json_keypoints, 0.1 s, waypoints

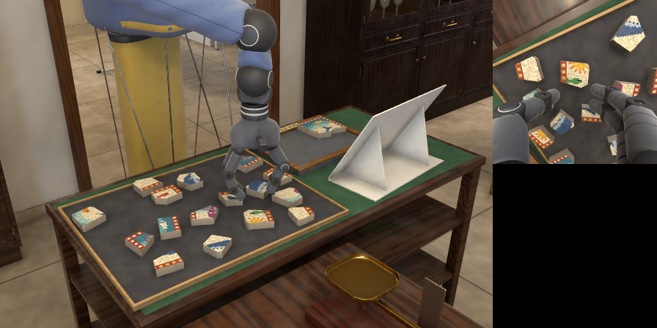R 810 -637 88, -1 0 -100, -72 -69 1, 51, tips 0 -37 176, 15 36 178, -15 36 178. Camera 1422 -1536 710, -51 73 -46, 82 57 -2
{"arm": {"points": [810.8, -636.3, 207.7, 835.6, -612.2, 87.5, 784.3, -661.3, 88.0], "thumb": [0.0, -37.5, 176.3], "index": [15.2, 36.1, 178.1], "middle": [-15.2, 36.0, 178.2]}}

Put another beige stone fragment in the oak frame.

{"arm": {"points": [818.1, -643.4, 197.1, 841.7, -621.7, 76.8, 793.6, -667.1, 77.4], "thumb": [0.0, -35.0, 175.9], "index": [15.2, 33.6, 177.6], "middle": [-15.2, 33.6, 177.7]}}
